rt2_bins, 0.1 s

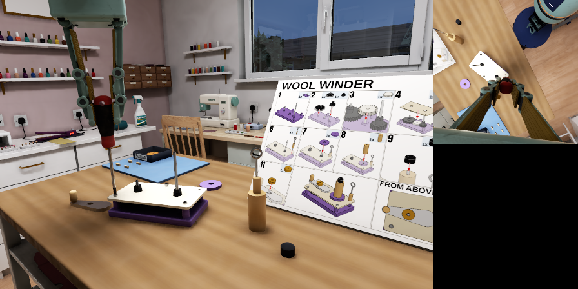R 572 168 221, 0 0 -100, -69 72 0, 31. Base. Camera 208 -296 270, 84 49 -22, 50 -87 -4

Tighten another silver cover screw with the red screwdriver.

0 129 128 128 128 128 159 255 128 128 128
